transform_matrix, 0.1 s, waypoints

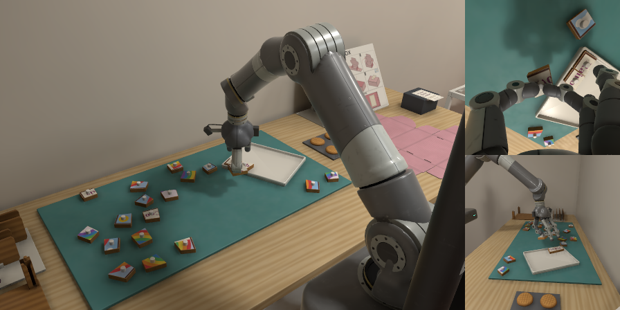R 707 -102 90, 12 -10 -99, 77 -62 15, 4, tips 0 -17 159, 30 95 176, 0 10 160, -30 94 176. Base. Camera -216 596 806, 70 -51 -51, -59 -81 0
matrix: 0.632 0.767 0.116 0.707 0.775 -0.624 -0.096 -0.102 -0.002 0.150 -0.989 0.090; gripper: 0.004; thumb: 0.000 -0.017 0.159; index: 0.030 0.095 0.176; middle: 0.000 0.010 0.160; ring: -0.030 0.094 0.176
base: 0.000 0.000 0.000

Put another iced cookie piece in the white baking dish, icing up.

matrix: 0.385 0.912 0.138 0.717 0.923 -0.381 -0.060 -0.150 -0.002 0.150 -0.989 0.090; gripper: 0.000; thumb: 0.000 -0.012 0.156; index: 0.030 0.094 0.177; middle: 0.000 0.004 0.156
